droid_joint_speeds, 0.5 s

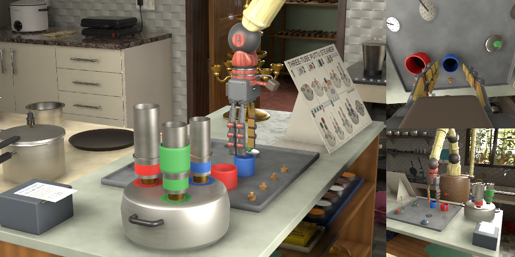R joints -6 19 38 90 0 34 6, 573 63 88, -1 0 -100, 1 -100 0, 69. Torso joints 308. Base. Camera -153 1505 571, 50 -82 -26, -85 -52 -1

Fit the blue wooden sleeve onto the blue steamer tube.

[0.00, 0.11, 0.05, -0.05, 0.00, -0.12, 0.00, 0.47, 0.000, 0.000, 0.000, 0.000]
